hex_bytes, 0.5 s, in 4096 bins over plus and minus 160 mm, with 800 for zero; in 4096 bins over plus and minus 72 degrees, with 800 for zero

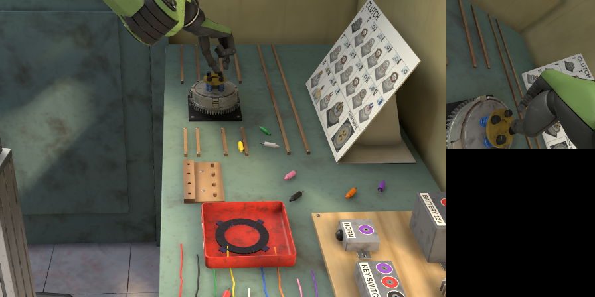R 15 692 1524, 26 94 -23, 75 -5 66, 7, tips 15 31 125, 15 62 126, 6 43 74, -10 40 66. Base. Camera 814, 2 53 85, 100 -3 0

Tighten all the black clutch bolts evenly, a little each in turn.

86C81F84A5386E62C2EE7800800800800800800800800800800800800800800800
